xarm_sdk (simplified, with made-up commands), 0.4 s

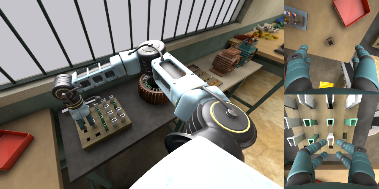R 486 -110 103, 0 0 -100, -96 28 0, 23, tips 19 -20 131, 19 19 131, -19 19 131, -19 -19 131. L 511 295 287, 0 0 -100, 0 -100 0, 112, tips 19 66 131, 19 -66 131, -19 -66 131, -19 66 131. Base. Head -49 46. Camera 107 -60 590, 45 -52 -72, -75 -66 0
right.set_servo_cartesian([486.3, -109.7, 103.0, 179.8, -0.1, -106.4])
right.set_gripper_position(175)
right.move_thumb(18.7, -19.9, 131.3)
right.move_index(18.6, 19.3, 131.0)
right.move_middle(-18.6, 19.4, 130.9)
right.move_ring(-18.6, -19.3, 130.7)
left.set_servo_cartesian([510.9, 295.2, 286.8, 179.9, 0.1, 0.0])
left.set_gripper_position(850)
left.move_thumb(18.6, 66.1, 131.0)
left.move_index(18.6, -66.1, 131.0)
left.move_middle(-18.6, -66.1, 131.0)
left.move_ring(-18.6, 66.1, 131.0)
base.move(0.0, 0.0, 0.0)
head.move(-48.9, 46.3)

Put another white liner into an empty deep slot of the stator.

right.set_servo_cartesian([486.1, -110.4, 97.0, 179.9, 0.0, -106.3])
right.set_gripper_position(177)
right.move_thumb(18.7, -19.8, 131.3)
right.move_index(18.6, 20.0, 131.6)
right.move_middle(-18.6, 19.0, 130.9)
right.move_ring(-18.6, -18.8, 130.7)
left.set_servo_cartesian([510.8, 295.3, 286.7, 180.0, 0.1, 0.0])
base.move(0.1, 0.0, 0.0)
head.move(-48.7, 46.3)
